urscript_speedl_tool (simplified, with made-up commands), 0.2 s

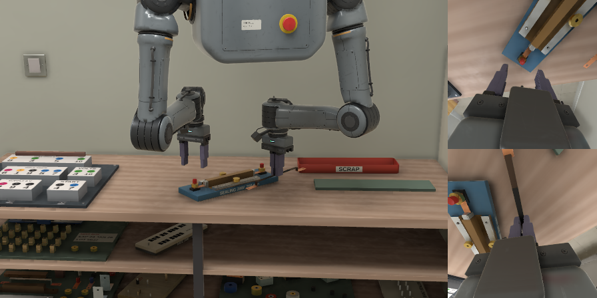R 168 643 2043, 0 100 0, 72 0 -69, 8. L -99 598 2005, 0 100 0, 89 0 -45, 60. Base. Camera 713, 0 27 96, 100 1 0

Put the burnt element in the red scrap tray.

right: speedl(in_tool([0.223, 0.024, -0.055, 0.02, 0.01, 0.50]), a=5)
right: rq_move(255)
left: speedl(in_tool([0.000, 0.000, 0.000, 0.00, 0.00, 0.00]), a=5)
left: rq_move(93)
set_base([0.000, 0.000, 0.00])
